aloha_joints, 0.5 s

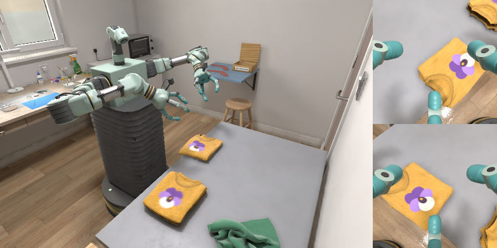R joints 103 53 -86 122 -124 59 -36, 553 -116 1045, 63 53 -56, 34 -84 -42, 79, tips 0 -48 147, 41 24 147, -41 24 146. L joints 106 51 -90 121 -124 57 -33, 554 105 1047, 63 -54 -56, -35 -84 41, 80, tips 0 48 147, 41 -24 147, -41 -24 147. Torso joints 251. Base. Camera 1075 -833 1483, -50 71 -50, 82 57 -2
[1.856, 0.894, -1.573, 2.120, -2.172, 0.993, -0.570, 0.56, 0.000, 0.048, 0.147, 0.041, -0.024, 0.147, -0.041, -0.024, 0.147, 1.802, 0.923, -1.504, 2.124, -2.164, 1.033, -0.625, 0.56, 0.000, -0.048, 0.147, 0.041, 0.024, 0.147, -0.041, 0.024, 0.146, 0.251, 0.000, 0.000, 0.000]

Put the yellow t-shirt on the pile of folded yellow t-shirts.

[1.842, 0.882, -1.579, 2.086, -2.157, 0.978, -0.589, 0.56, 0.000, 0.048, 0.147, 0.041, -0.023, 0.146, -0.042, -0.024, 0.147, 1.787, 0.912, -1.510, 2.091, -2.155, 1.016, -0.643, 0.56, 0.000, -0.048, 0.147, 0.042, 0.024, 0.147, -0.041, 0.024, 0.146, 0.251, -0.080, 0.001, 0.003]
